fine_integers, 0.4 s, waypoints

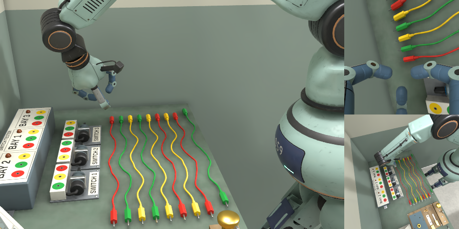R 486 -233 82, -34 -42 -84, 66 53 -53, 32, tips 0 -24 132, 21 12 132, -21 12 133. Base. Camera 455 749 483, -14 -90 -42, -99 15 0
48635,-23291,8160,-11995,-26308,8200,3193,0,-2410,13226,2074,1160,13228,-2076,1212,13264,0,0,0

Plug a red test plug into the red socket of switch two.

46007,-26832,1298,-12098,-26353,8217,3163,0,-2403,13226,2080,1172,13221,-2081,1172,13199,-9,6,0
